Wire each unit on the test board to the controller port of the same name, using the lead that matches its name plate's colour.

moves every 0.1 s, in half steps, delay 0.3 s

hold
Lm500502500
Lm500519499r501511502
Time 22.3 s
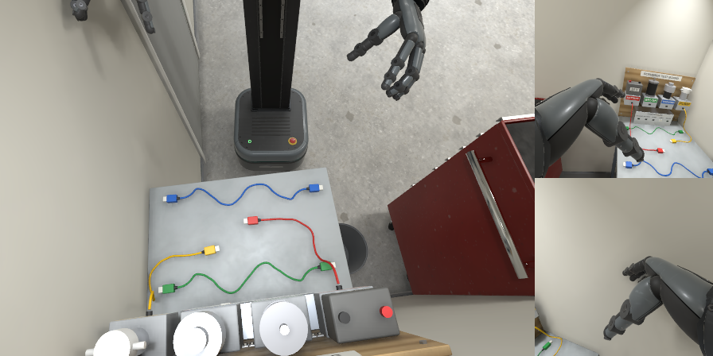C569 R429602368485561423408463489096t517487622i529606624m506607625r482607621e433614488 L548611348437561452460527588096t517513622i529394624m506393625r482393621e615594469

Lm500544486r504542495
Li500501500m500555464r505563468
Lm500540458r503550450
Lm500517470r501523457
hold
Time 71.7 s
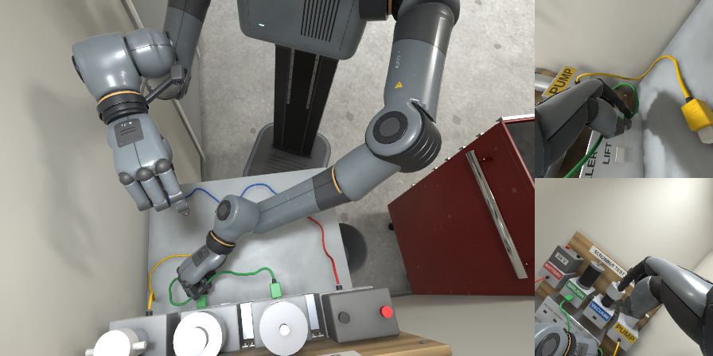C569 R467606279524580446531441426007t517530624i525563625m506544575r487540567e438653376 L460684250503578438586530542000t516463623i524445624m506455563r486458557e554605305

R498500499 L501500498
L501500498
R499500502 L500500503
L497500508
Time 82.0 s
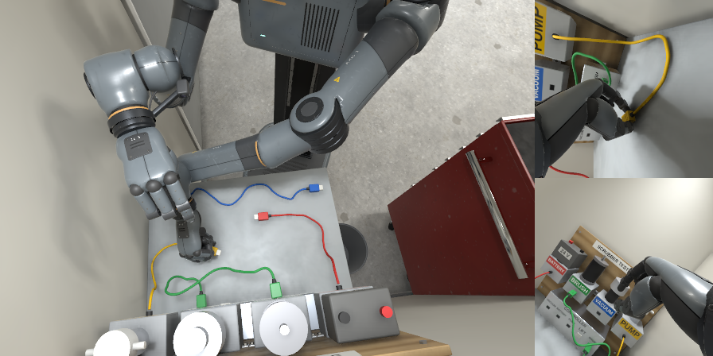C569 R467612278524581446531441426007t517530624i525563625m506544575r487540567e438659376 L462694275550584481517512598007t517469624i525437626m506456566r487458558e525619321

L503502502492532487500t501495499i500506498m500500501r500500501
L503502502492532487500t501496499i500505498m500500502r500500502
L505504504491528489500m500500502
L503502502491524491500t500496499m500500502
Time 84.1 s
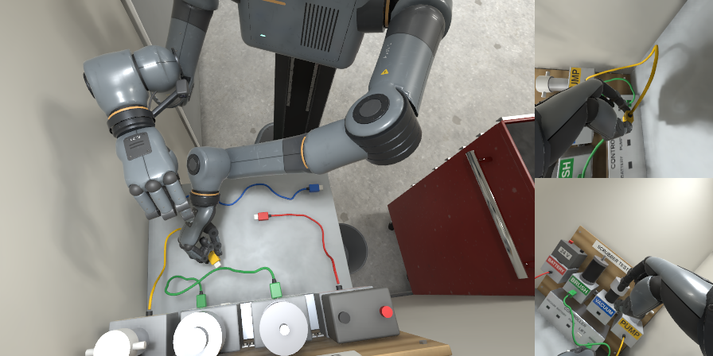C569 R467612278524581446531441426007t517530624i525563625m506544575r487540567e438659376 L469675268537573443577510563005t515468623i525438625m506455564r486457557e550593305

L548500475503530507500t505482494i499519493
L538504475503526507500t503478493i498522491
L526506477502522504500t504475491i498525489
L516506482502516504500t504477492i498523490e533502502
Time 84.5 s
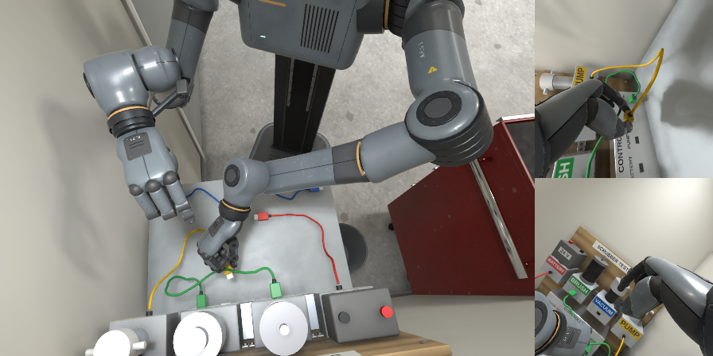C569 R467612278524581446531441426007t517530624i525563625m506544575r487540567e438659376 L479673262520576439590511543006t516468623i525438625m506455563r486457556e570589302

L508504486502510501500t505481494i498521492
L503502492502506501500t505487496i499515495m500500499
hold
hold
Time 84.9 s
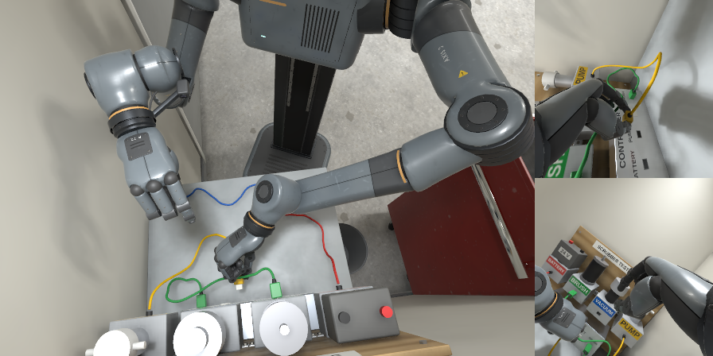C569 R467612278524581446531441426007t517530624i525563625m506544575r487540567e438659376 L484674258509578438595513529004t513467623i525438625m506455563r486457556e578590303

hold
hold
L503508500499498502500
L507518497496498505500
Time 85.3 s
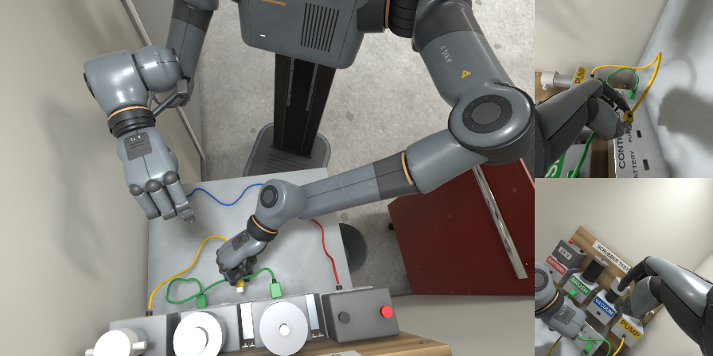C569 R467612278524581446531441426007t517530624i525563625m506544575r487540567e438659376 L484674257507578438595513528005t514468623i525438625m506455563r486457556e579590303

L514528495497498508500
L519536494496496509500
L517538493496496509500
L513532492496496509500t504484496i498517494m500500501
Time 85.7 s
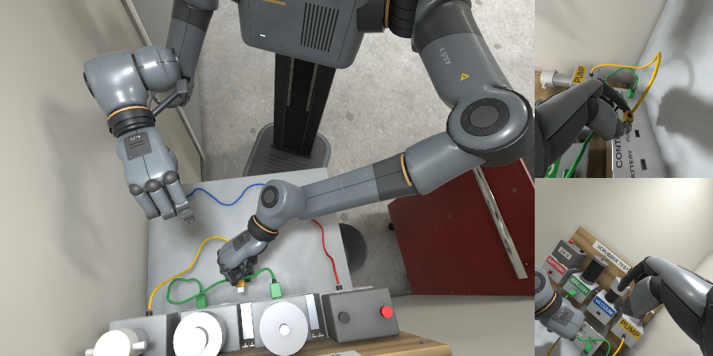C569 R467612278524581446531441426007t517530624i525563625m506544575r487540567e438659376 L485677257506577437594516529005t514468623i525438625m506455563r486457556e581595303

L509522491497498508500t504486496i499515495
L506512492498498506500
L503506492499498504500i499515495e502502501
hold
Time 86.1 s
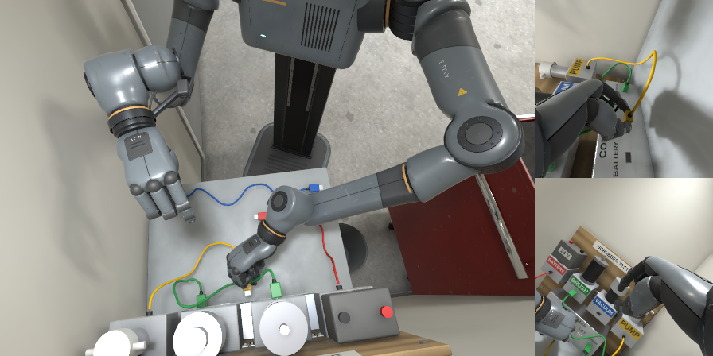C569 R467612278524581446531441426007t517530624i525563625m506544575r487540567e438659376 L488684255503576435592523531005t514468623i525438625m506455563r486457556e584603303

hold
Lt504485496
hold
hold
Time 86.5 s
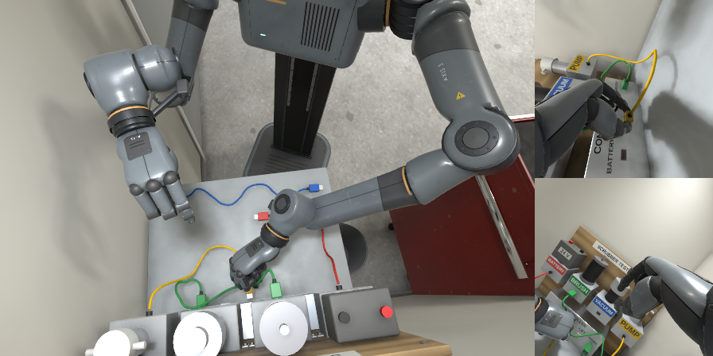C569 R467612278524581446531441426007t517530624i525563625m506544575r487540567e438659377 L488685254501575434591526532005t514468623i525438625m506455563r486457556e584604303

hold
L501500496499504502500
L502500494498506503500
L502500494t504484495i498518494
L503500492t505481494i499521492
L503500490t505482494i499519492
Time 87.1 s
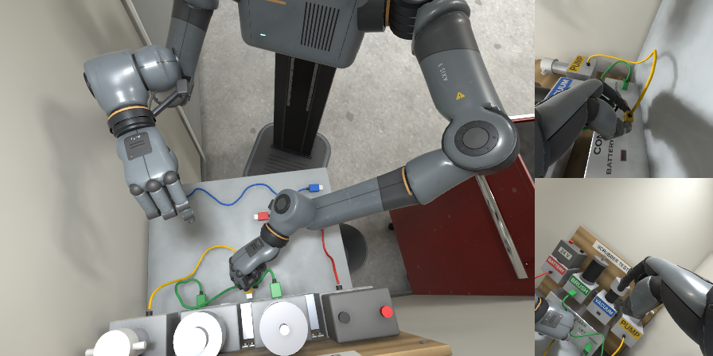C569 R467612278524581446531441426007t517530624i525563625m506544575r487540567e438659377 L488685253500575434592527530005t514468623i525438625m506455563r486457556e585604304

L504502488t505485496i499516494
L505502484
L507502480t504481494i498519493
L506502482t504478492i498522491
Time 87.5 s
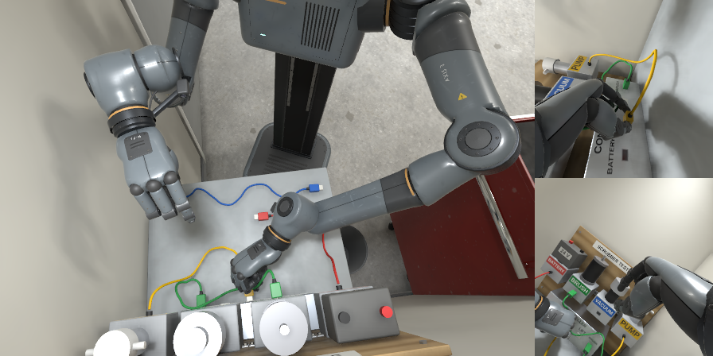C569 R467612278524581446531441426007t517530624i525563625m506544575r487540567e438659377 L489684252499575434592527529005t514468623i525438625m506455563r486457556e585605304

Lt505475491i498525489
L505500486t505473489i498527487
Lt506470488i498530486
Lt506469487i497531485
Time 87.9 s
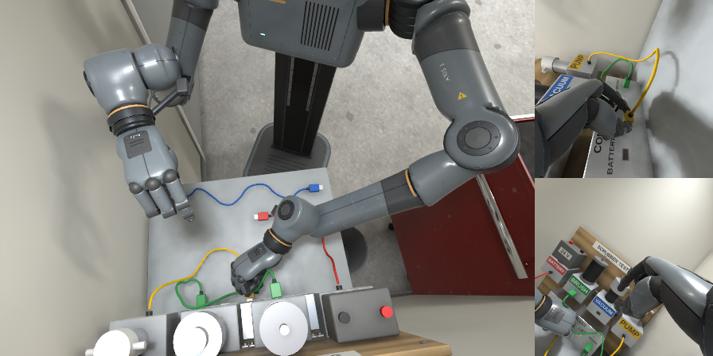C569 R467612279524581446531441426007t517530624i525563625m506544575r487540567e438659377 L489685251498575434592527528005t514468623i525438625m506455563r486457556e585605304

hold
hold
hold
L506502482t508464484i497534481
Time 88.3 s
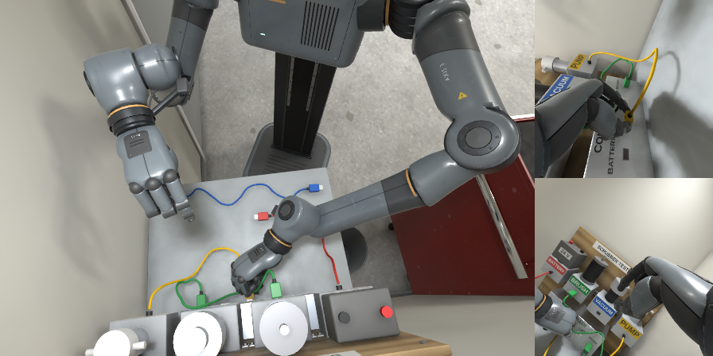C569 R467612279524581446531441426007t517530624i525563625m506544575r487540567e438659377 L489684251498575434592527528004t513467623i525439625m506455563r486457556e585605304

L506502477t509461481i497537478
L509502474t510460480i497538477
L511502468
L511502464
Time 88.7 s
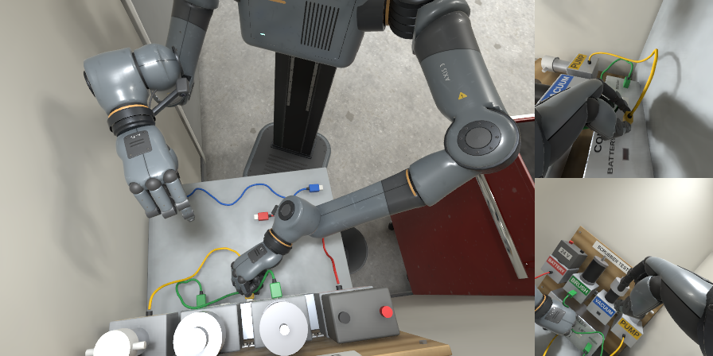C569 R467612279524581446531441426007t517530624i525563625m506544575r487540567e438659377 L489685251498575434592527528004t512467623i525440625m506455563r486457556e585605304

L513502462
L513502462
hold
hold
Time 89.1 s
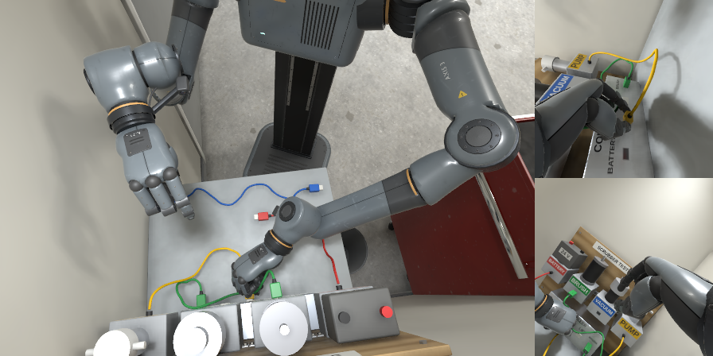C569 R467612280524580446531441426007t517530624i525563625m506544575r487540567e438659377 L489684250497575434592527528004t513467623i525440625m506455563r486457556e586605304

L507502473
L507502483
L501500491
L500500497
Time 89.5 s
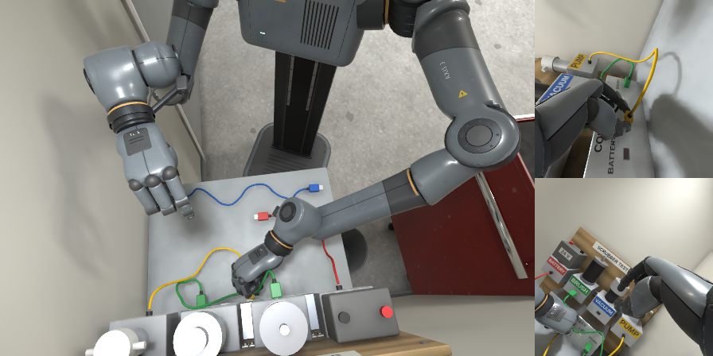C569 R467612280524580446531441426007t517530624i525563625m506544575r487540567e438659377 L489684250498575434592527528004t513467623i525440625m506455563r486457556e586605304

L501500498t508470487i497529485m500501502r500501503
Lt506491497i499509496m500502507r500502507
Lt505507501i500494500m500500508r500501508
R500500500 L501498496t505509500i501492500m500499507r500500507
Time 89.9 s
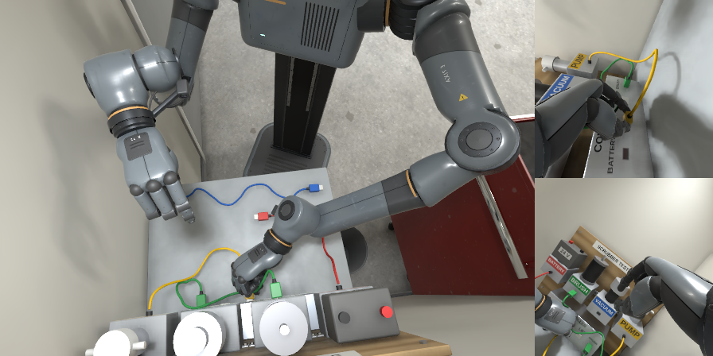C569 R467612278524581446531441426007t517530624i525563625m506544575r487540567e438659377 L489685251498575434592528529003t511467623i525440625m506455564r486458556e586606304

Lt505509500i501493500m500500505r500501507
Lt502505500i501495500r500501506
L500502500t500501500r500501505
L500502500i500501500m500500501
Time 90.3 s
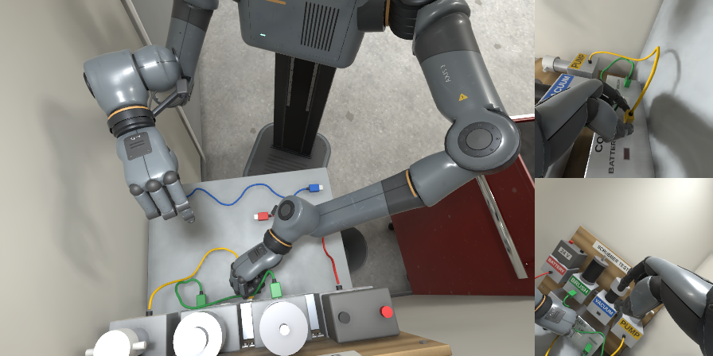C569 R467612278524581446531441426007t517530624i525563625m506544575r487540567e438659377 L489684250499575433592528529015t517475623i525431625m506456573r487459565e586605304

L501502498t499499500i500502500
Li500502500
Li500502500r500499500
hold
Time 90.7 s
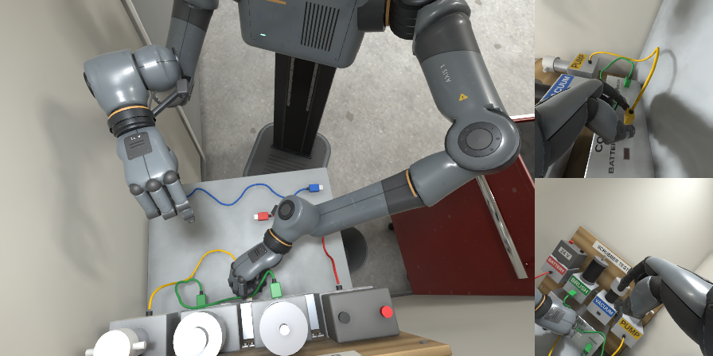C569 R467612279524581446531441426007t517530624i525563625m506544575r487540567e438659377 L489684251499574433592528529017t517476623i526430625m506456575r487460569e586605304

Lr500499499
Li500502500
L500502500r500500499e494494498
L497502508
L493502517t500498500
L486504522t500496500
L483504520t500496500
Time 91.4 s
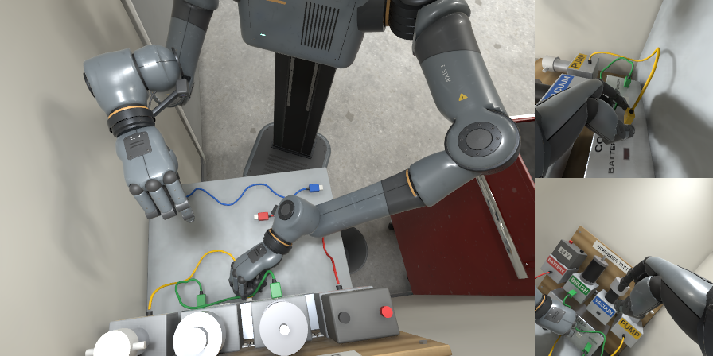C569 R467612278524581446531441426007t517530624i525563625m506544575r487540567e438659377 L489684251499574433592528529016t517476623i525431625m506456575r487460567e585605304

L489502512t500496500
Lt500501500i500502500
Lt500497499i499506498m500500499r500500499
Lt500499500i500503500m500499500
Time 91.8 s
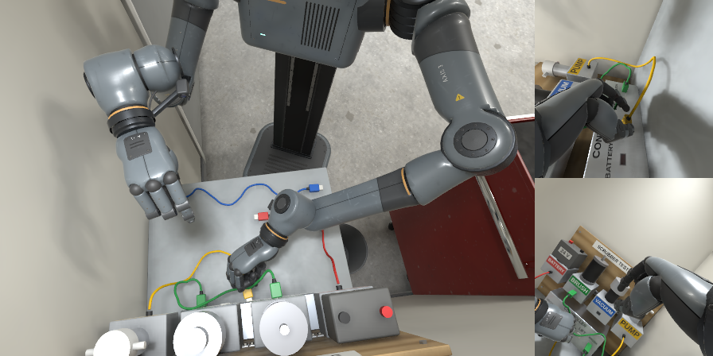C569 R467612278524581446531441426007t517530624i525563625m506544575r487540567e438659377 L486685255499575433592528529011t517472623i525433625m506456575r487460567e583605303

L498500499t500497500i500504500m500499500
Lm500500501r500500501
Lt500497500i500505500r500500501
Lt500497500i500504500
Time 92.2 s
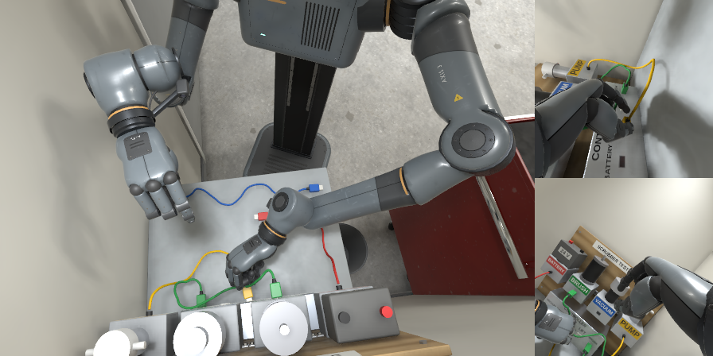C569 R467612278524581446531441426007t517530624i525563625m506544575r487540567e438659377 L486685255499575433592528529008t517470623i525437625m506456575r487460566e583605303

Lt499500500i500501500
Lt500494499i499505498m500500498r500500499
Lt500493498i499506498m500500497r500500498
Lm500500497r500500497
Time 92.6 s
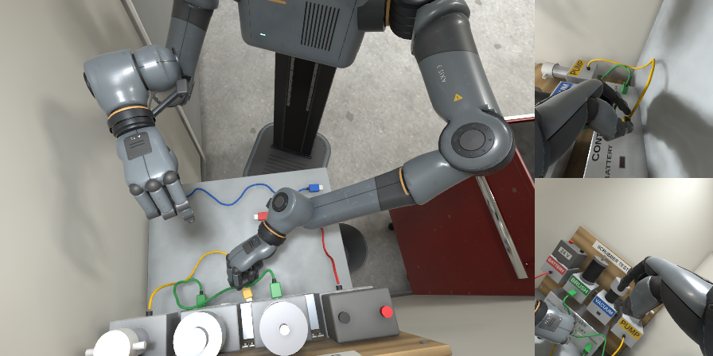C569 R467612278524581446531441426007t517530624i525563625m506544575r487540567e438659377 L486685255499575433592528529003t517468623i525441625m506456576r487460566e583605303

Lm500500497
Lt500495499i500504499m500500497r500499498
L502500494m500500497r500499498
L504500491t500497500i500503499
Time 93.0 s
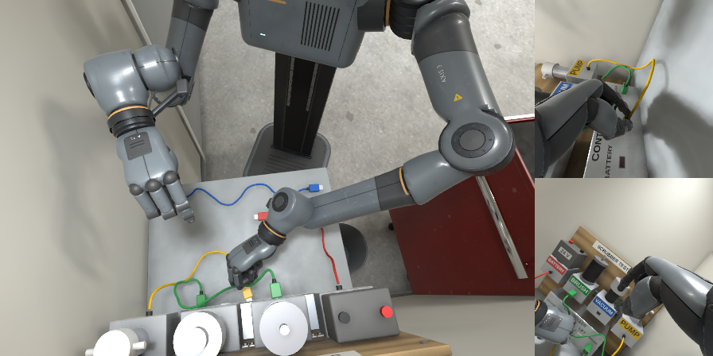C569 R467612278524581446531441426007t517530624i525563625m506544575r487540567e438659377 L486685255499575434592527529000t518464622i524445624m506456571r487460563e583605303

L508500489
L513500485
L515502479t499497499i500504499
L514502473
L515500469
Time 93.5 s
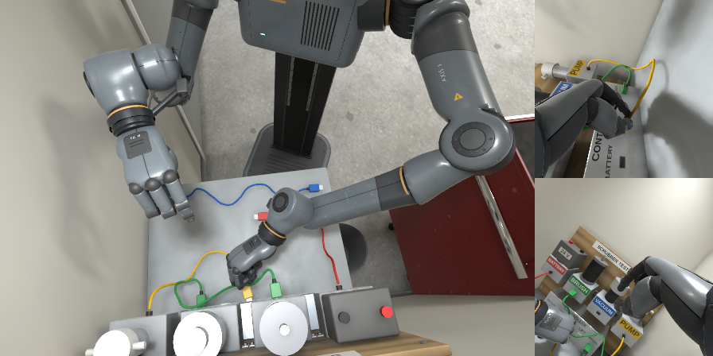C569 R467612279524581446531441426007t517530624i525563625m506544575r487540567e438659377 L486685255498575434592527529000t519463623i524445624m506456569r487459562e584605304

R505502494 L520500462t497497499
L520502458
L522502456
L522502456
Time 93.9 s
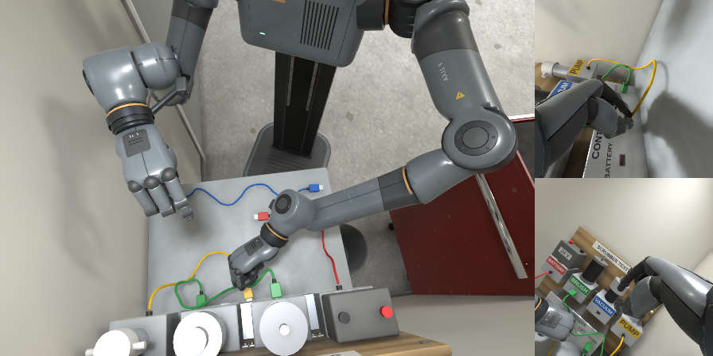C569 R466612280524580446531441426007t517530624i525563625m506544575r487540567e438659377 L487685255497576435592527528000t520463623i524445624m506456569r487459562e585605304

hold
hold
L522502452
L523502448
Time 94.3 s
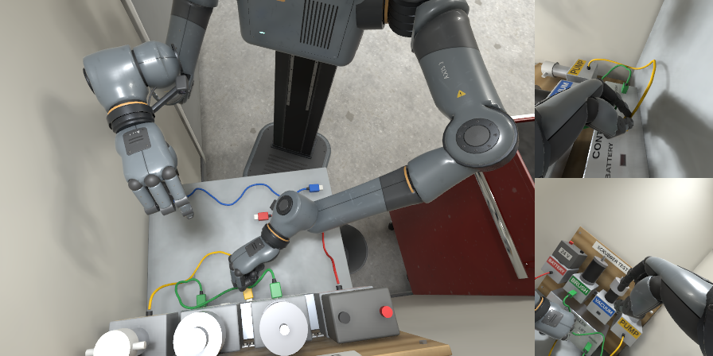C569 R466612280524580446531441426007t517530624i525563625m506544575r487540567e438659377 L487685254496576435592527527000t520463623i524445624m506456569r487459562e585606304

L524502446
L525504444
L525504444e498498499
hold
hold
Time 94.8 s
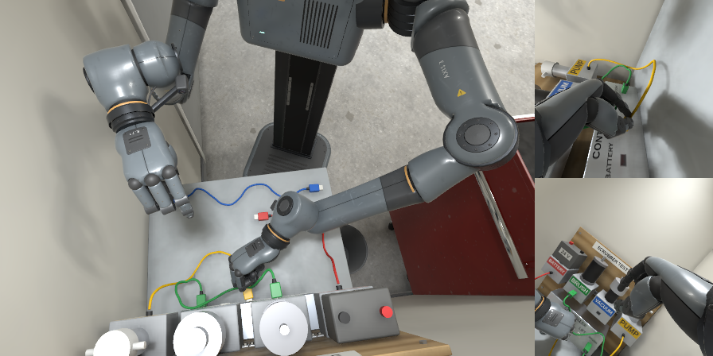C569 R466612280524580445531440426007t517530624i525563625m506544575r487540567e438659377 L487684254496576435593527526000t520463623i524446624m506456569r487459562e586606304

hold
L525504442
L527504438
hold
L527504436t497495499i499504499
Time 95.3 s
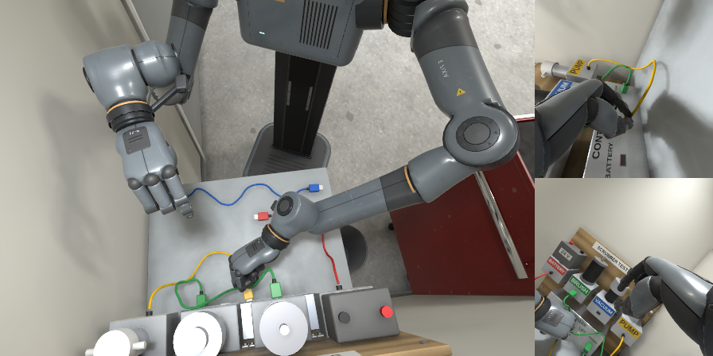C569 R466612280524580445531440426007t517530624i525563625m506544575r487540567e438659377 L487685254496576436593527526000t520463623i524446624m506456569r487459562e585605304

Lt497494499i499505498m500500499r500500499
Lt497493498i499506498
Lt497492498i499508497m500500498r500500498
L527504436t497491497
L527504438t498490497i499510496m500500498r500499498
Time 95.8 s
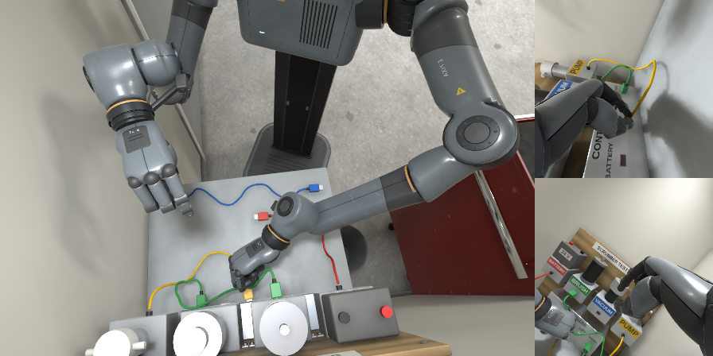C569 R466611281524580445531440426007t517530624i525563625m506544575r487540567e438659377 L487685254496577436593527526000t520463623i524445624m506456567r487459560e585605304

L520502452
L511502471t498488496i499512495m500499498r500499498
L505502486
L501502498i499512495m500500498r500500498
R500502497 L498500499t498494498i500506498m500501501r500501501
L500500497t498507500i501493500m500501506r500502506
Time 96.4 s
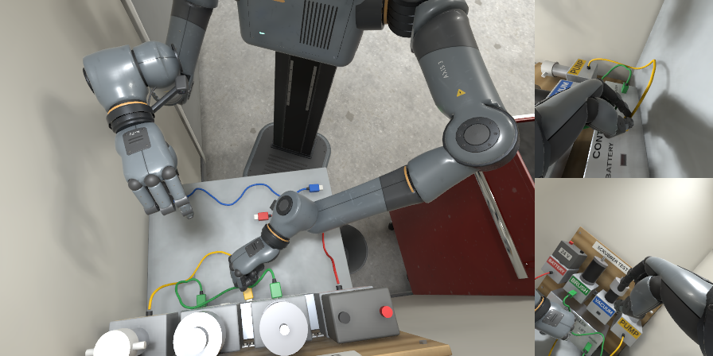C569 R467612279524581446531441426007t517530624i525563625m506544575r487540567e438659376 L487684254497576435592527528000t520463623i524446624m506455565r486457558e585605304

R497500500 L500500497t497515501i501485501m500501509r500502508
R497500500 Lt497516501i501483501r500501507
L498502499500502500500t498513501m500500505r500500506
Lt499505500i500496500r500500504
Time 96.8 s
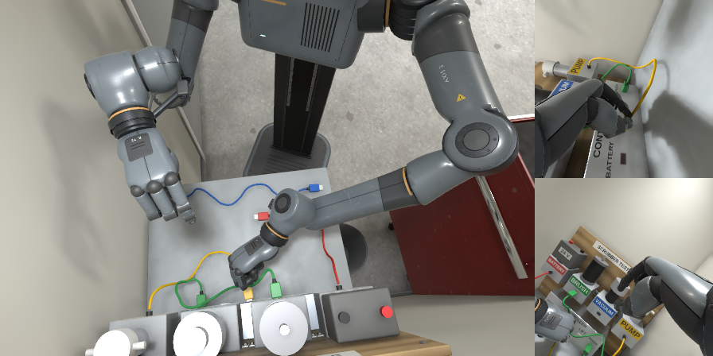C569 R467612278524581446532441426007t517530624i525563625m506544575r487540567e438659376 L487684255499575434592527529000t519465622i524443624m506456568r487459561e585605304

Lt500501500
Lt500499500i500501500
hold
R501500498 L503502500
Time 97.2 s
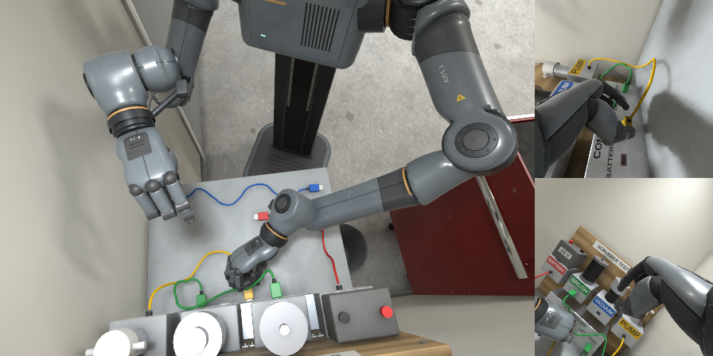C569 R467612278524581446532441426007t517530624i525563625m506544575r487540567e438659377 L487684254498575433592528528020t516479624i526429625m506457575r487460568e584605304

R504500498 L504502498500498500500r500500499
Le494494498
L500500500
hold
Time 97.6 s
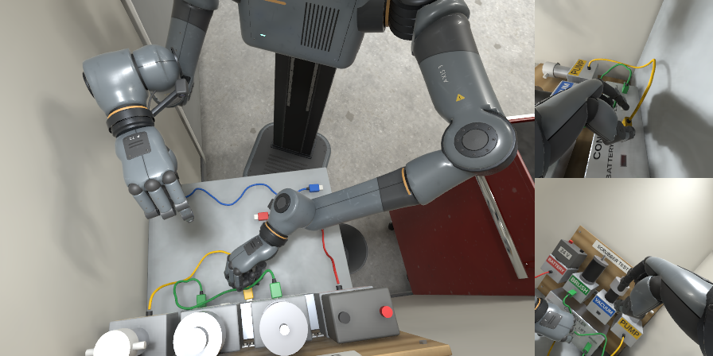C569 R467612278524581446531441426007t517530624i525563625m506544575r487540567e438659377 L487685255498575433592528528019t516478624i526429625m506457575r487460568e584606304

hold
L500502500
L499502502t500497500i500502500r500500499
L500504503t500495500i499504500
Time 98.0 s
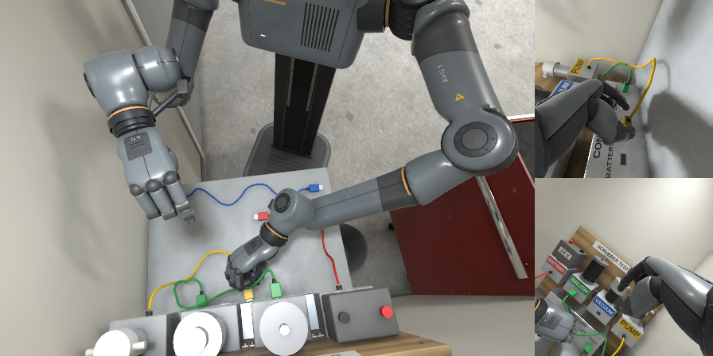C569 R467612278524581446531441426007t517530624i525563625m506544575r487540567e438659377 L487684255499574433592528529019t516478624i526429625m506457575r487460567e584605303

L500504503t500495500
Lt500495500i499504500
Lt500496500i499504500
Lt500492500i499509500
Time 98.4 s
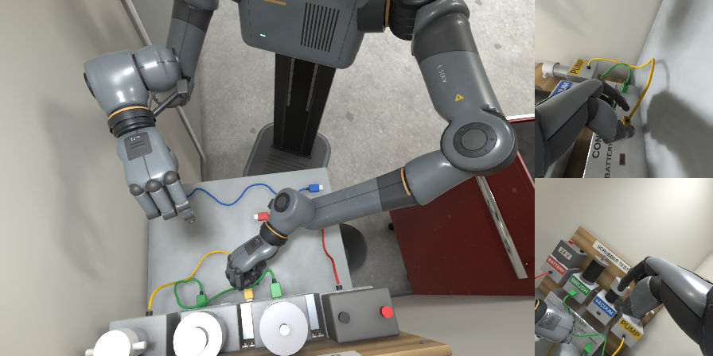C569 R467612278524581446531441426007t517530624i525563625m506544575r487540567e438659377 L487685255499574433592528529013t517474624i525433625m506457575r487460566e584605303

Lt500496500i499504500
Lt500496500i499505500
hold
Lt501493498i500507498m500500498r500500499
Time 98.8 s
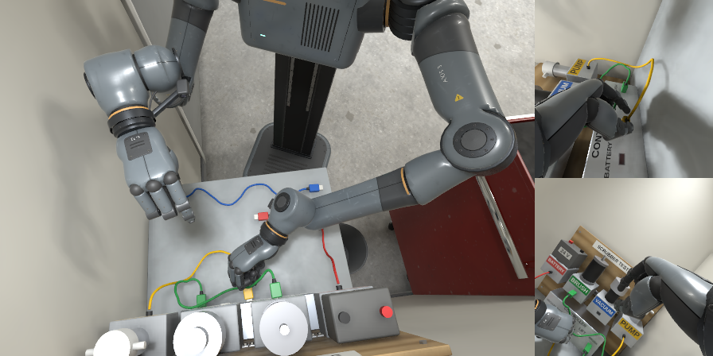C569 R467612278524581446531441426007t517530624i525563625m506544575r487540567e438659377 L487685255499574433592528529003t517468624i525440625m506457575r487460566e584605303

Lt501493498i500507498m500500497r500500498
L500500497t501493498m500500497r500500497
L502500494i499506498m500500497r500500497
L504500491t500494498m500500497r500500497
